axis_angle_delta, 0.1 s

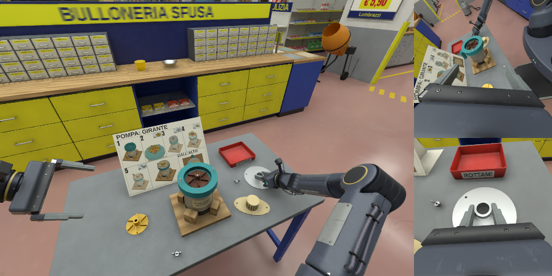R 605 -454 21, 79 21 -57, 25 -97 0, 38. L 424 209 349, 8 -86 -51, -90 15 -40, 110. Camera 57 -23 738, 78 -20 -60, -26 -97 0

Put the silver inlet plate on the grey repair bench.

right position: 0.0 0.0 0.0; rotation: 0.32 0.94 0.10 0.1; gripper: 5.6
left position: 0.0 0.0 0.0; rotation: -0.46 -0.89 0.01 0.1
